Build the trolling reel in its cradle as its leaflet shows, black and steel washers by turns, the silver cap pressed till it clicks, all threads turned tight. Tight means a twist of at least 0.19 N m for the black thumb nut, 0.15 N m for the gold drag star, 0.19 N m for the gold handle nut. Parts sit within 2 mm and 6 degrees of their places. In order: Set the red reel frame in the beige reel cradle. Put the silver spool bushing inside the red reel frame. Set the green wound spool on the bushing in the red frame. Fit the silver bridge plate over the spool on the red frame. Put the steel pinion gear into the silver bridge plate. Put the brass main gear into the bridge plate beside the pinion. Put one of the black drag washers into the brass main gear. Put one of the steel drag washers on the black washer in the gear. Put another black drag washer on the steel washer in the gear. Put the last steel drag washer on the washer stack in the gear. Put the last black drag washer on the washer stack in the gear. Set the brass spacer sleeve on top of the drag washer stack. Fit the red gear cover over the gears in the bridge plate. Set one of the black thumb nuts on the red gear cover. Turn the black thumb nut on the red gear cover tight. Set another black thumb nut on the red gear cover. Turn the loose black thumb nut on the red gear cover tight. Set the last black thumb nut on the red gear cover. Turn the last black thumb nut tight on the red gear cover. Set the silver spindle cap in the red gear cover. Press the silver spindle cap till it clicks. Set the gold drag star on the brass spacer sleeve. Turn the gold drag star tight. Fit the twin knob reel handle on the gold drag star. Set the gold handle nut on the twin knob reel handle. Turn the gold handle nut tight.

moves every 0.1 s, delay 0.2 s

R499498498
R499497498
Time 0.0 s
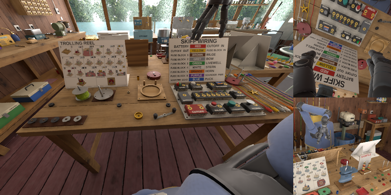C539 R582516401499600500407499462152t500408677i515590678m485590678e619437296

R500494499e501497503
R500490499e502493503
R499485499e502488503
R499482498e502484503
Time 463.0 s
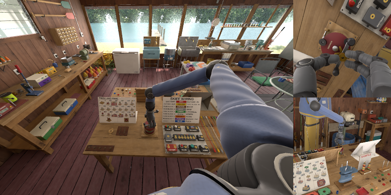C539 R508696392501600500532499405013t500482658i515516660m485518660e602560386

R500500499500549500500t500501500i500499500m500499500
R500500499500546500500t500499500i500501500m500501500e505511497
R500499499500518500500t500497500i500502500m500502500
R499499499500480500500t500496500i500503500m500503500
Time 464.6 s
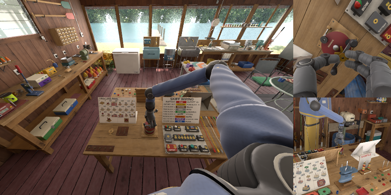C539 R508697392501600500544500410013t500482658i515517659m485518660e602560386

R500500498500549500500t500503498i500498499m500496498e506510497
R500499498500549500500t500501500i500499500m500499500
R500499499500541500500t500499500i500501500m500501500
R499499499500506500500t500497500i500503500m500503500
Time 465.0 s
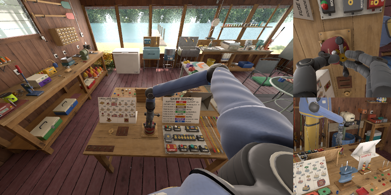C539 R508697392500600500473500404013t500482658i515516659m485518660e604564385

R499499499500471500500t500496500i500504500m500504500e496493502
R498499499500453500500m500502500
R498498499500450500500
R499499498500450500500
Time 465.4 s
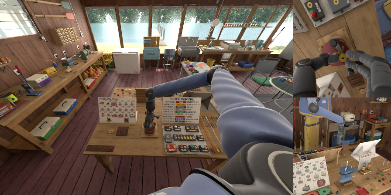C539 R508698392500600499460500408018t500479658i515519660m485521661e605565384

R499498499501451500500t500503500i500498500m500497499e496491502
R499498498501451500500t500505500i500496500m500494499
R498498498500452500500i500496501
R499499498500465500500t500501499i500499499m500499499e497495501
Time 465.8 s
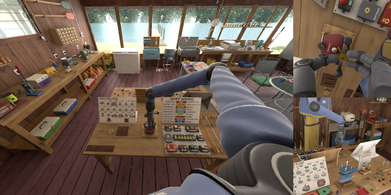C539 R508698392500600500531500405019t500479658i515520660m485521660e603562385

R499499499500484500500t500502499i500500499m500499499
Rt500503499i500498499m500498499
R500499498t500503499m500497499
Rt500504498m500496498
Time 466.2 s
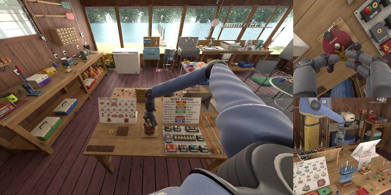C539 R508698392500600500572500431013t500482658i515517659m485518660e601559386

R500499498500514500500t500505498i500497499
R500499498500534500500m500495498
R500499498500546500500t500506497i500496498e504509498
R500499498500550500500
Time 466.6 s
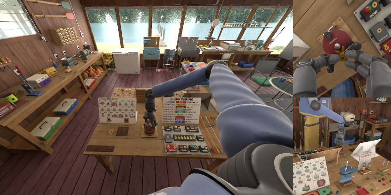C539 R508698392500600500567500426013t500482658i515516659m485517660e601560386

R500499498500550500500t500507497i500495498m500494498
R500499498500550500500e505511497
R500499498500549499500t500504498i500497498m500497498
R500500498500550499500t500501500i500500499m500500499
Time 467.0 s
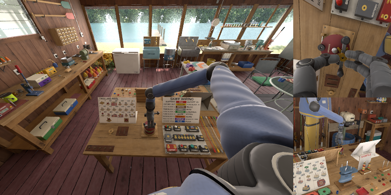C539 R508697392500600500505500400013t500482658i515516660m485517660e604563385

R500500498500535500500t500498500i500502500m500502500
R499499499500498500500t500497500i500503500m500503500e500500500
R499499499500466500500t500497500i500504500m500503500e497492502
R498498499500452500500t500498500
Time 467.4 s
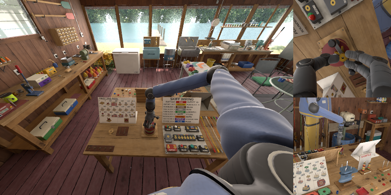C539 R508698392500600500444500417013t500481658i515517659m485518660e605567384

R498498499500450500500
R498498498500450500500t500499500e496492502
R499498499500451500500t500505500i500497501m500496500
R499498499500450500500i500496501m500495500e497490502
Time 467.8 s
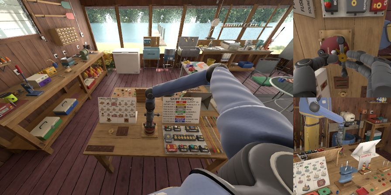C539 R508698392501600500499500400020t500479658i515520659m485521660e603564385

R499499498500456500500
R500499498500490500500t500500499i500500499m500500499
R500499498500528500500t500501499i500500499m500499499e506505498
R501499499500547500500t500503499i500498499m500498499
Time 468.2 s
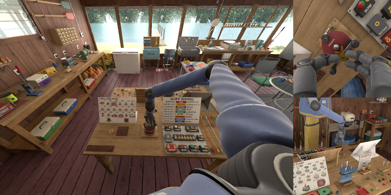C539 R508697392501600500563499422013t500482658i515517660m485517660e601559386

R501499499501550500500
R501499499501550500500t500503499e506510497
R500500498500550500500i500498499
R500500498500550500500t500501500i500499500m500499500
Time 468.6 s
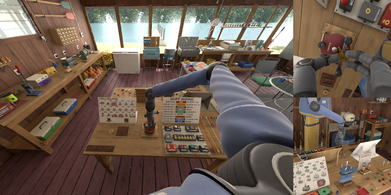C539 R508697392500600500516500401013t500482658i515517660m485517660e603563385

R500499498500548500500t500499500i500501500m500501500e505511497
R500499498500521500500t500498500i500502500m500502500
R499499499500483500500t500497500i500504500m500503500
R498499499500458500500i500503500e496493502
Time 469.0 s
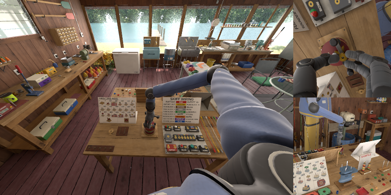C539 R508697392500600500448500415013t500482658i515517660m485517660e605566384

R498499499500451500500t500498500
R498498499500450500500m500501500
R499498498500451500500t500499500e497490502
R499498499500450500500t500505500i500495500m500495500
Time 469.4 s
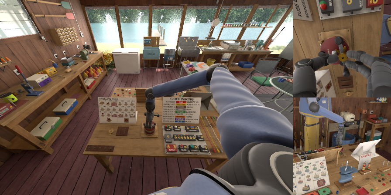C539 R508698392500600500488500401019t500479658i515521660m485520660e604564385

R499499498500449500500m500495500
R499499498500467500500m500495500
R500498498500507500500t500501499i500499499m500499499e503501499
R500499499500538500500
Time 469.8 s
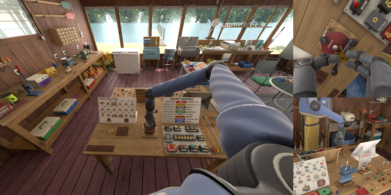C539 R508698392500600500557499418014t500481658i515517660m485517660e601560386

R500499499501549500500t500504498i500498499m500497498
R500499499501550500500e506512497
R500499498500550500500i500497499
R500499498500549500500t500503499i500498499m500497499e503508498
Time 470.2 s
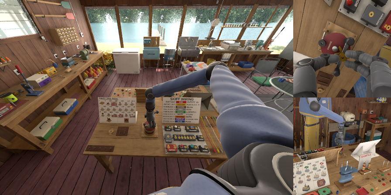C539 R508698392500600500527500404013t500482658i515517659m485517660e603562385

R500499498500549500500t500501500i500499500m500499500
R500499498500540500500t500499500i500501500m500501500
R499499499500506500500t500497500i500503500m500503500
R499499499500471500500t500497500e498495501
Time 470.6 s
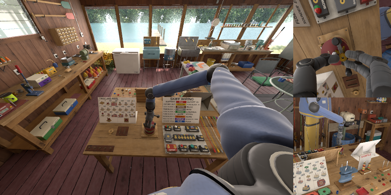C539 R508697392500600500457500410013t500482658i515517660m485517660e605565384

R499499499500454500500
R498498499500450500500t500498500i500502500
R498499498500450499500m500501500e495492503
R499498499500450500500t500504500i500498500m500497500
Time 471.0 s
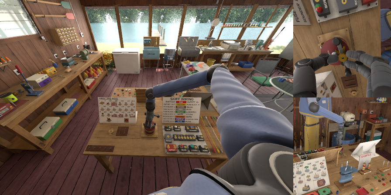C539 R508698392500600500477500403019t500479658i515519660m485520660e604564385

R499498499500450500500t500506500i500495500m500495500e496491502
R499499498500451500500m500495500
R499499498500465500500t500499500i500501500m500500499
R500499498500485500500t500501499i500500499m500499499
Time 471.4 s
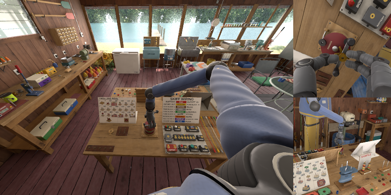C539 R508697392500600500547499412015t500481658i515518660m485518660e602561386

Rt500502499i500498499m500498499
Rt500503499
R500499499500502500500
R500499499500517500500m500497499e502503499
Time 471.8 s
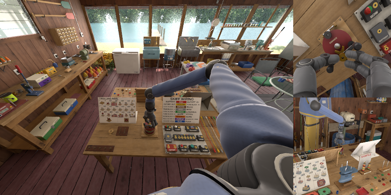C539 R508697392500600500572499431013t500481658i515517659m485517660e601559386

R500499499500537500500t500504498i500498499
R500499499501548500500m500496498e504508498
R500499499501550500500t500505498i500497499m500495498
R500499499500550500500
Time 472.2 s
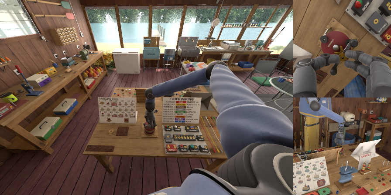C539 R508698392500600499545499411013t500482658i515517659m485517660e602560386

R500499499500550500500
R500499498500549500500t500502499i500498499m500497499e505510497
R500499498500549500500t500499500i500500499m500500499
R500500498500528500500t500498500i500502500m500502500
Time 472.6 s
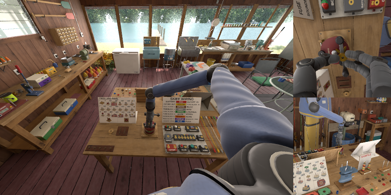C539 R508697392500600500475500403013t500482658i515517660m485518660e604564385

R499499499500490500500t500496500i500503500m500503500
R499499499500461500500i500503500m500503500e496492502
R498498499500451500500
R498498499500450500500i500502500
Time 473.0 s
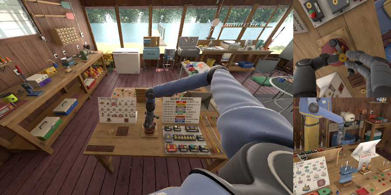C539 R508698392500600500459500409018t500479658i515519659m485519660e605567384

R499499498500451500500e496492502
R499498498500451500500t500506501i500496501m500495500
R499498499501451500500
R499499498500460500500m500495500e496493502
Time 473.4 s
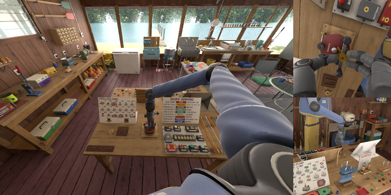C539 R508699392500600499529499404020t500478658i515520659m485521660e603563385

R500499498500495500500t500500498i500500499m500499499
R500499498500531500500t500501498i500500499
R501499498500548500500t500504498i500498499m500496498e506511497
R501499499500550500500t500503499m500497499
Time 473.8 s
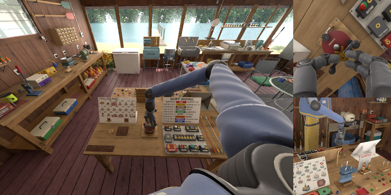C539 R508698392500600500556500417013t500481658i515517660m485517660e601559386

R500499499500550500500t500504499
R500499498500550500500t500503499e505511497
R500499498500550499500t500501500i500499500m500499500
R500499498500547499500t500499500i500501500m500501500
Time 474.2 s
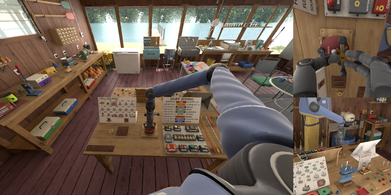C539 R508697392500600500487500401013t500482658i515517660m485517660e604564385

R500499498500517500500t500498500i500502500m500502500e501503499
R499499499501479500500t500496500i500504500m500504500
R498499499501456500500t500497500
R498498499500451500500
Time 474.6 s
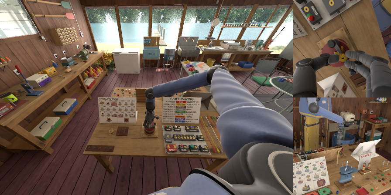C539 R508697392500600500449500414016t500480658i515518660m485518660e605566384

R499498499500450500500e496490502
R499499499500451500500
R498498498500451500500t500505500i500495500m500495500
R499499498500451500500e495491502
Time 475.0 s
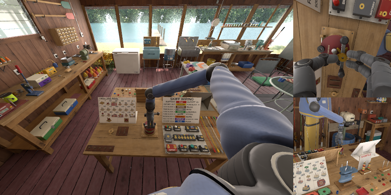C539 R508698392500600500517500401020t500478658i515521660m485521660e603563385

R499498499500469500500t500501500i500498500m500498500
R500498499500507500500t500502499i500499499m500499499
R500499498500538500500t500502498
R501499499500549500500t500504498i500498498m500497498
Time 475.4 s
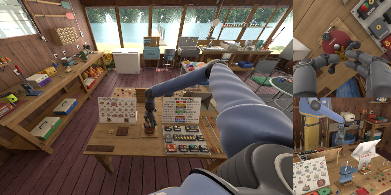C539 R508698392501600500564500423014t500481658i515517660m485518661e601559386

R501499499500550500500t500503499i500498499m500498499e505512497
R500499498500550500500
R500499498500550500500t500502499m500498499e506509497
R500499498500550500500t500501500i500499500m500499500
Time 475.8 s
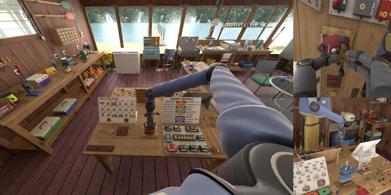C539 R508697392500600500500500400013t500482658i515517660m485517660e603563385

R500499498500540499500t500499500i500501500m500501500
R499499498500506499500t500497500i500503500m500503500
R499499499500471500500e496493502
R498499499500453500500
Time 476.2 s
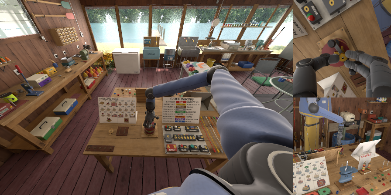C539 R508698392501600499443500418014t500481658i515517660m485518660e605567384

R498498499500450500500t500499500
R499498498500451500500t500499500i500501500m500501500
R499498499500451501500t500503501i500498500m500498500e498492501
R499498499500451500500t500505501i500495500m500495500
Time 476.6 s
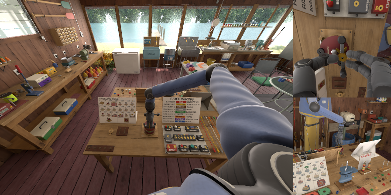C539 R508698392501600500504499400019t500479658i515520660m485520660e603564385

R499499498500451500500
R499499498500465500500t500501499i500499499m500499499e499494501
R500499498500484500500t500501498
Rt500503498i500498499m500498499
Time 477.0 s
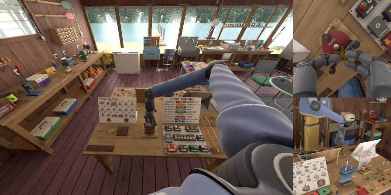C539 R508697392501600500567499426013t500482659i515517660m485517660e601560386

hold
R500499499500501500500
R500499499500514500500
R500499499501533500500t500504499i500497499m500497499
R500499498501546500500e507511497
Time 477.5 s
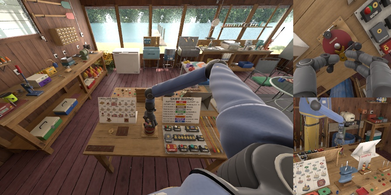C539 R508697392501600500572499431013t500482658i515517660m485517660e601559386

R501499498500550500500t500505498i500496498m500496498
R501499498500550500500e506510497
R500499498500550500500t500506498m500495498
R500499498500550500500t500503499i500497499m500497499e503508498
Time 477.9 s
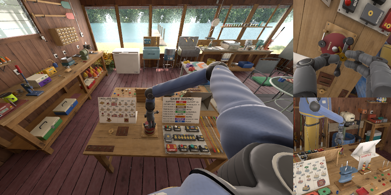C539 R508697392500600500523500403013t500482658i515517660m485517660e603562385

R500499498500550500500t500501500i500499500m500499500
R500499498500535500500t500498500i500501500m500501500
R499500498500498500500t500497500i500503500m500503500
R499500499500466500500t500496500i500504500m500504500
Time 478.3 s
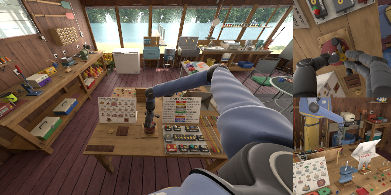C539 R508697392500600500453500412013t500482658i515517660m485517660e605565384

R498498500500452500500e496492502
R498498499500450500500
R498498498500450500500i500501500e494488503
R499499498500450500500t500506500i500495500m500495500
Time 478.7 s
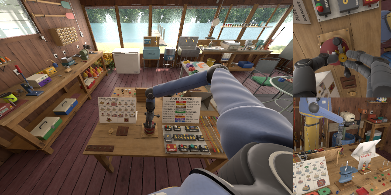C539 R508698392500600500480500402020t500478659i515520660m485521660e604565385

R499497499500449500500
R500499498500456500500m500495500
R500499498500490500500t500502499i500499499m500499499e500499500
R500499498501528500500
